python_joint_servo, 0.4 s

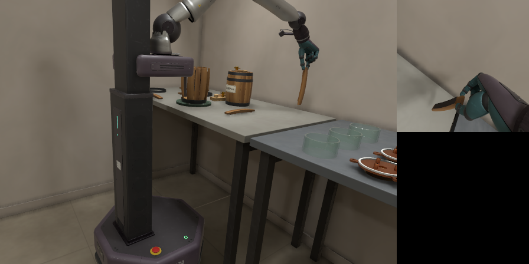R joints 26 51 7 62 4 30 -29, 724 -245 1038, -1 -14 -99, 100 -1 0, 9, tips 15 29 124, 15 63 126, 6 44 65, -10 42 58, -22 42 53. Torso joints 748. Base. Camera -503 -979 1073, 59 76 -29, 80 -60 6
arm.servo_j([0.461, 0.894, 0.125, 1.079, 0.072, 0.529, -0.502])
arm.gripper.move(0.009)
arm.move_thumb(0.015, 0.029, 0.124)
arm.move_index(0.015, 0.063, 0.126)
arm.move_middle(0.006, 0.044, 0.065)
arm.move_ring(-0.010, 0.042, 0.058)
arm.move_little(-0.022, 0.042, 0.053)
torso.move(0.748)
base.move(0.000, 0.000, 0.000)

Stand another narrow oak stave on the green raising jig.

arm.servo_j([0.485, 0.862, 0.162, 1.142, 0.079, 0.507, -0.548])
arm.gripper.move(0.000)
arm.move_thumb(0.016, 0.039, 0.122)
arm.move_index(0.016, 0.055, 0.123)
arm.move_little(-0.021, 0.041, 0.054)
base.move(0.000, 0.000, -0.001)
